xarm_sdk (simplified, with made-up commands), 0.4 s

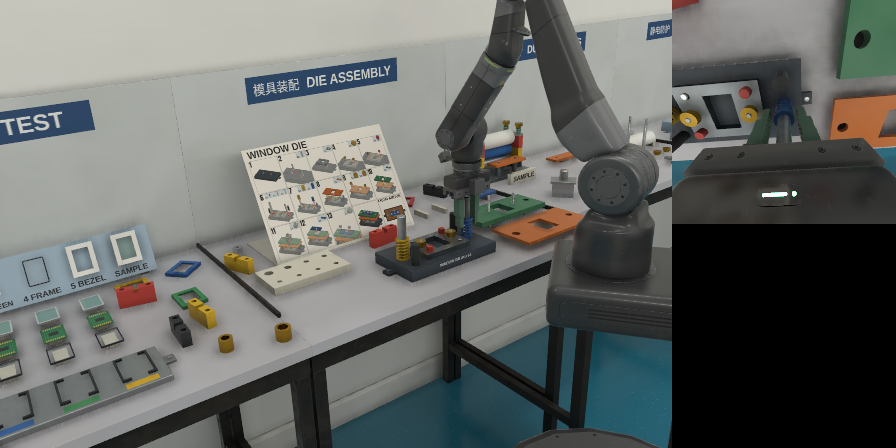R 379 -173 71, 0 0 -100, -58 -81 0, 36. Base. Camera 127 1200 600, 38 -86 -35, -92 -38 -7
arm.set_servo_cartesian([378.9, -172.9, 71.4, 180.0, 0.2, -35.5])
arm.set_gripper_position(276)
base.move(0.0, 0.0, 0.0)

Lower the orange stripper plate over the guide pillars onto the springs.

arm.set_servo_cartesian([379.3, -173.7, 93.0, 179.9, 0.2, -35.6])
arm.set_gripper_position(308)
base.move(0.1, -0.1, 0.0)
